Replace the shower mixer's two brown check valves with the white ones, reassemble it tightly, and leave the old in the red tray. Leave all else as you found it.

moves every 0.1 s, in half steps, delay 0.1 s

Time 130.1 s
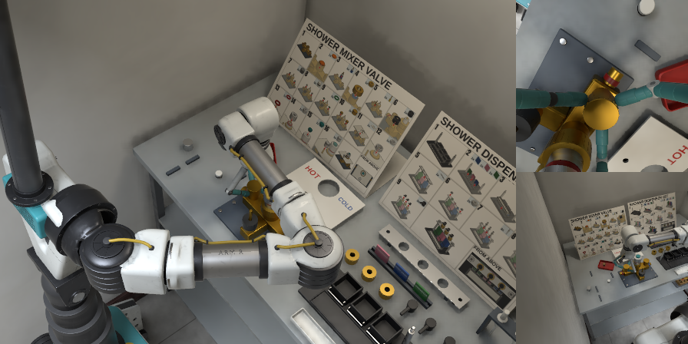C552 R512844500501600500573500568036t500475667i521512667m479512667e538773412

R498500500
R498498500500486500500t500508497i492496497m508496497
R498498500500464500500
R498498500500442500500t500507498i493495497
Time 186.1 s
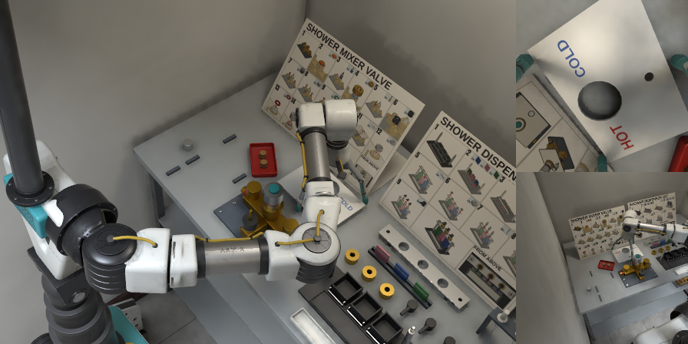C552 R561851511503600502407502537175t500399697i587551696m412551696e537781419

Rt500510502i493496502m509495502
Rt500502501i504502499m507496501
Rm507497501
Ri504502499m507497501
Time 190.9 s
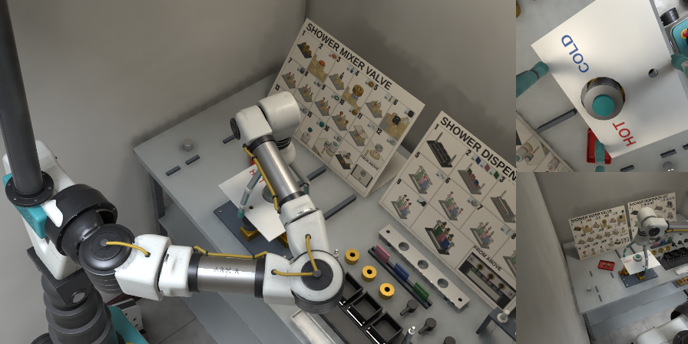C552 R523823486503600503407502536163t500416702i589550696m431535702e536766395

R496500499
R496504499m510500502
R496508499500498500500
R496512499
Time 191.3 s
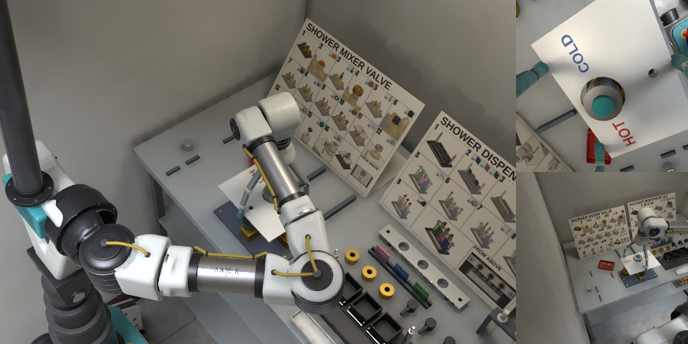C552 R523824486503600503407502536163t500416702i589550696m431536702e536766395

R496514501
R496514501e499500494
R496514501
R496514501
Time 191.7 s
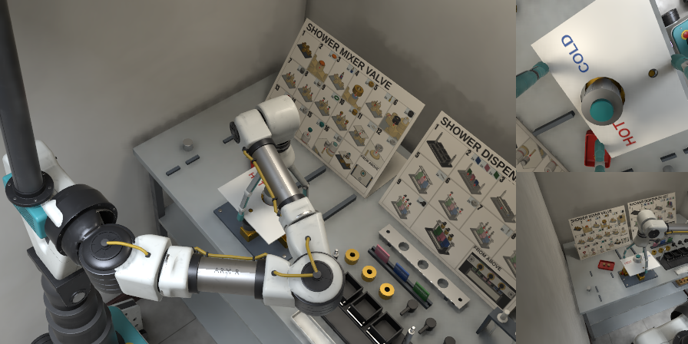C552 R523826486503600503407502535163t500416702i589550696m431536702e536767395

R498514500
R498516500
R498516500i484490506m511501501
R496516501
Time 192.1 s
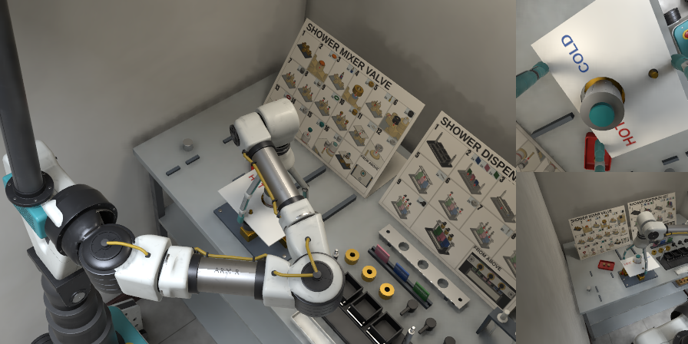C552 R523829486503600502407502535163t500416702i589550696m431536702e536768395

R496514501
R496514501
R498514500
R498514498
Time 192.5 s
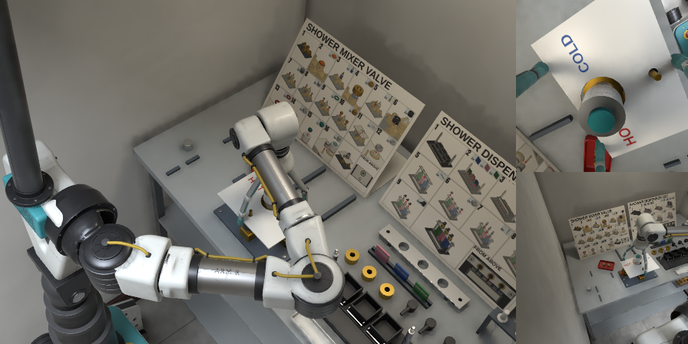C552 R523831486503600503407502536163t500416702i589550696m431536702e536769395

R498516498
R496516501
R496516501
R496512501
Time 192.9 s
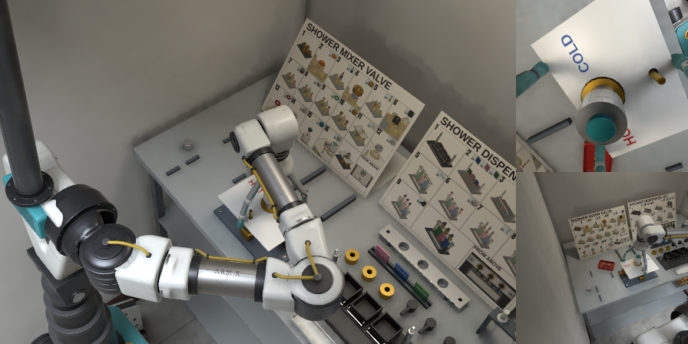C552 R523834486503600503407502536163t500416702i589550696m431536702e536770394

hold
hold
hold
R498502500498500500500t500503501i492495504m505500501
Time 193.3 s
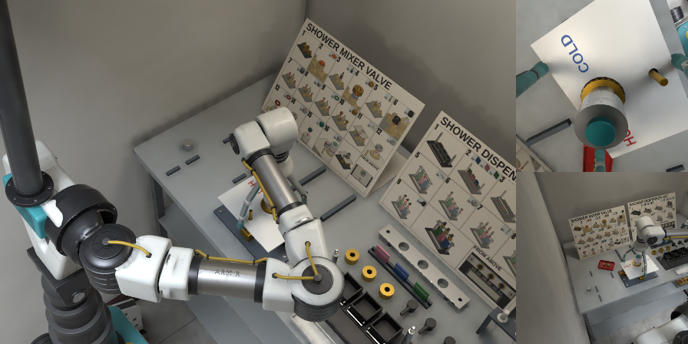C552 R523835486503600503407502536163t500416702i589550696m431536702e536771394

R498498500496500503500t500501500i500500501m500500501
R498482500495500505500t500499500i501500499m499501500
R496462503495500505500t500498500i501500499m499501500
R490444510496498503500t500497500i501501498m498502500
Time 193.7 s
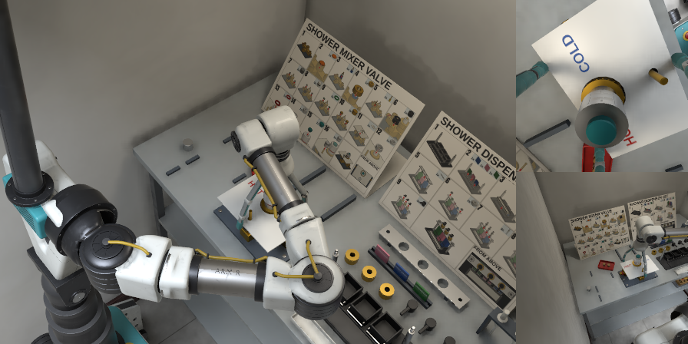C552 R523834486501600501406501535166t500415701i591551696m430536702e536770395

R477438522498496502500t500497500i502502498m498502500
R455442544498492500500t500488496i507505494m487509497
R434450566500492500500t500498498i497499502m497505497e502470581
R413460586500492500500t500506499i490495507m505501498e499466602
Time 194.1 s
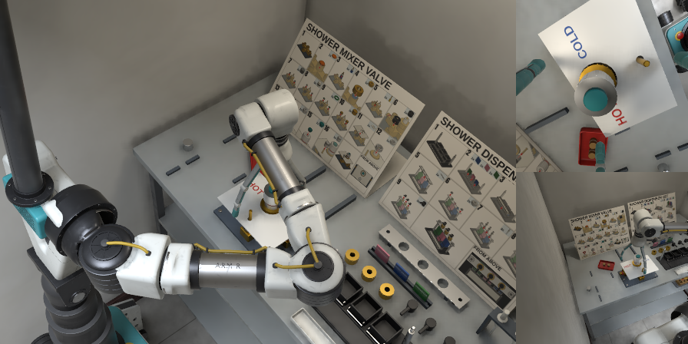C552 R518824491500600500405500533175t500406699i595554692m421543700e537765403

R399472598500492500500t500514501i489495508
R392484606500492500500t500512500i489494504m510495500
R389494610500492500500t500511500i489494501m509494500
R389504610500492500500t500511500i490494500m509494500
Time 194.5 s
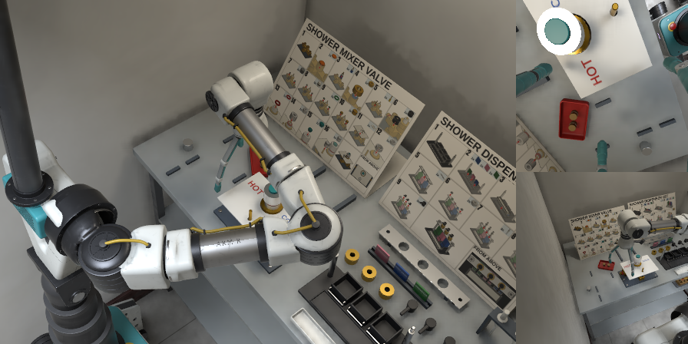C552 R505821505500600500404501529154t500421700i581547700m433539700e536761418

R389512610t500512500i490495500m510494500e466494632
R389522608502494500500t500511500i490494500m510495500
R391530608502494500500t500511500i490494500m510495500
R394540603502492500500t500512500i490494500m510494500
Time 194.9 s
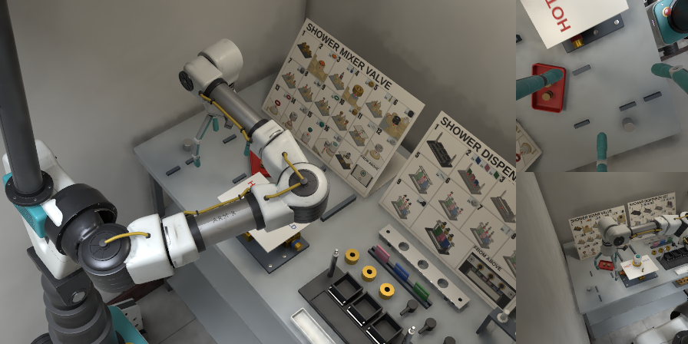C552 R488822523501600499403501526123t500436700i567539700m446531700e531760441

R398552601502492502500t500512500i490494500m510494500
R404568593502492502500t500512500i490494500m510494500e443532603
R413580584502492500500t500512500i490494500m510494500
R434584564502492500500t500512500i490494500m510494500
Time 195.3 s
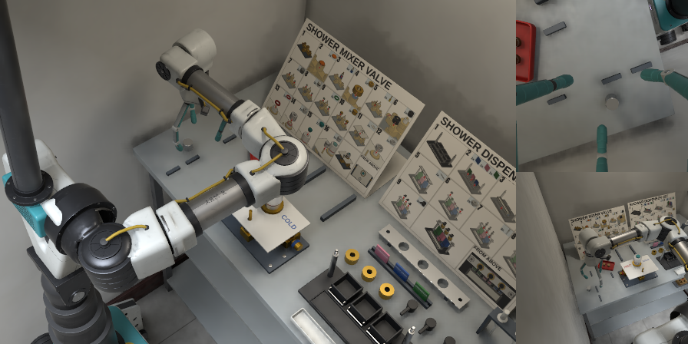C552 R471832540500600499402500521090t500454700i553530700m459523700e520765464

R454580542t500512500i490494500m510494500
R473562523502496500500t500511500i490494500m510494500
R488542510502496500500t500505500i490494500m505497500
R493522505t500503500i490494500m504498500
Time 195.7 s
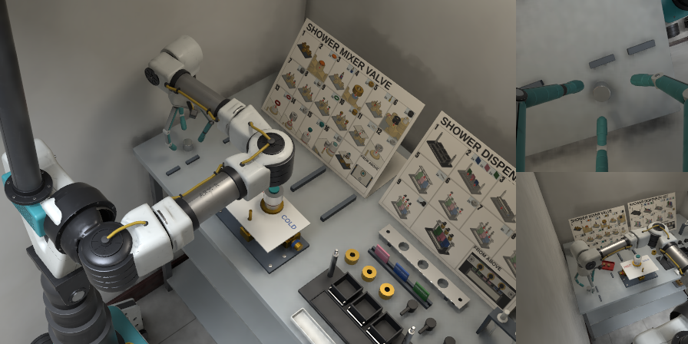C552 R466843546500600499402500518065t500467700i542524700m470517700e517770469

Ri489494500
Ri490494500
Rt500505499i496498499m506496499
Rt500501500i498499500m501500500
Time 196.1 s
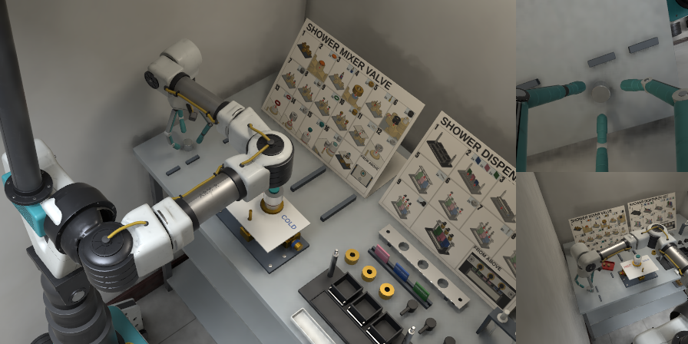C552 R466844546500600500402500517050t500469700i529516700m474515700e516771470

Ri498499500
R498504500
R500516500t500499500
R500530500m499500500
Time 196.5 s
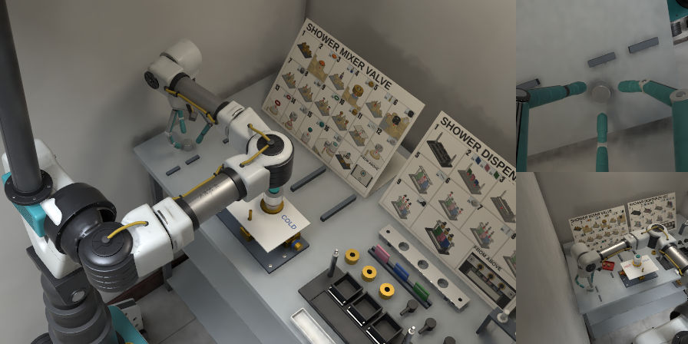C552 R466845546500600500402500517049t500469700i527516700m474516700e516771470

R500538502
R500540502
R498528502
R498516500
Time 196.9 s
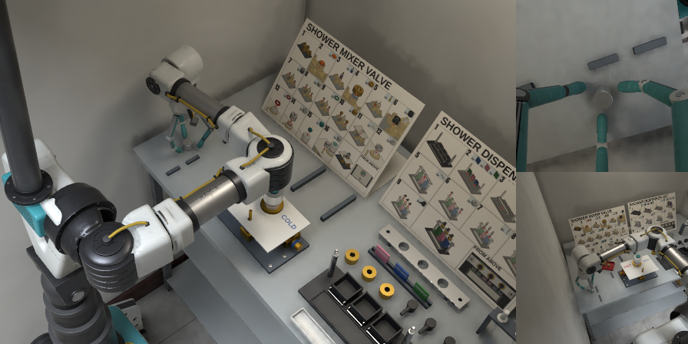C552 R466850546500600500402500517049t500469700i527515700m473516700e516774470

R498506500500500500500
hold
Rt500503500i497499500m503498500
Rt500509500i493496500m508496500
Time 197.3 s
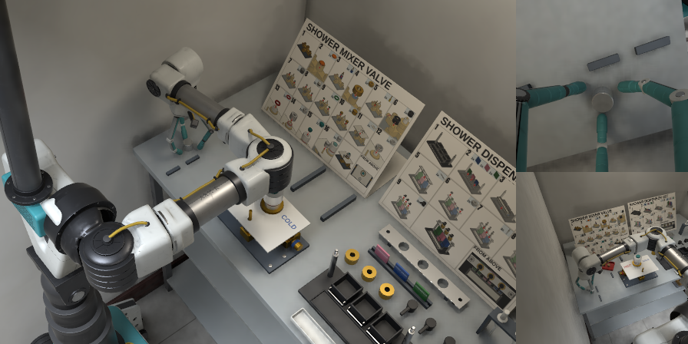C552 R466851547500600500402500517049t500469700i527515700m473516700e516775470

Rt500512500i490494500m511494500
Rt500512500i490494500m511494500
Rt500506500i490494500m509494500
Rt500505498i494497498m506496498
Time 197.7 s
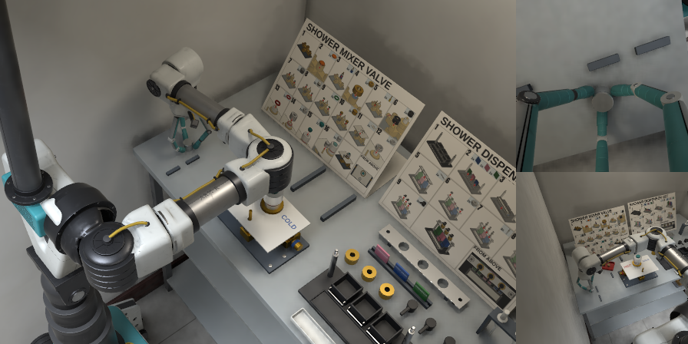C552 R466851547500600500402500517025t500482700i517510700m484510700e516775470

Rt500512496i486492494m515491494
Rt500519493i478487490m523487489
Rt500519493i477487490m524486489
Ri477487490
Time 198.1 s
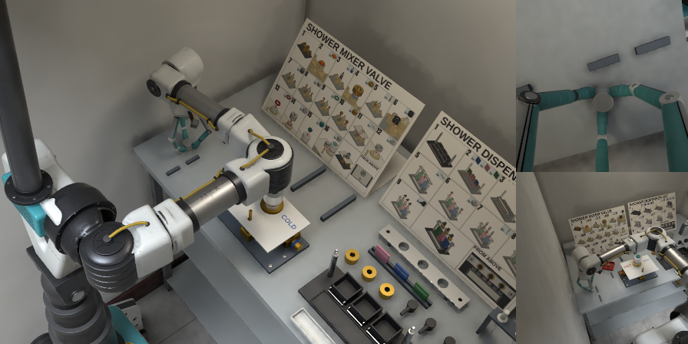C552 R466852547500600500402500517022t500483699i516509699m486509699e516775470

Rt500517494i476487490m522486490
hold
Rm522485490
hold
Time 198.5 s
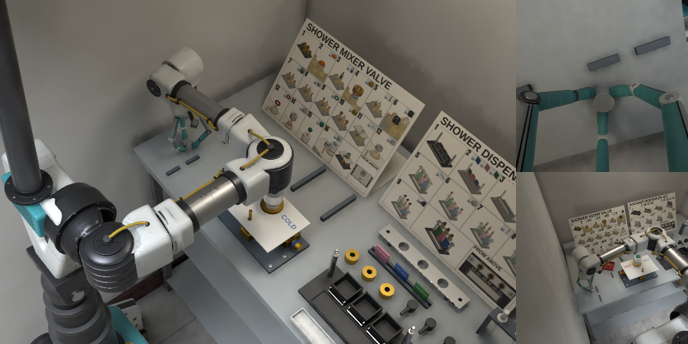C552 R466852547500600500402500517022t500484698i516509699m486509699e516775470

hold
R497482496
R503462491
R514442475
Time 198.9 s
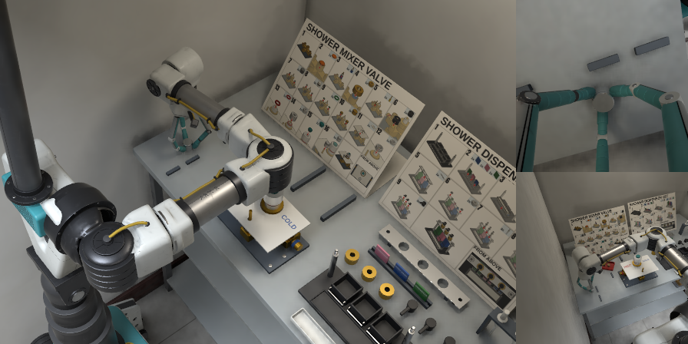C552 R466850546500600500402500517022t500484698i516509699m486509699e516775470

R527432455
R540428428e547456431
R553430408
R563434394498504500500
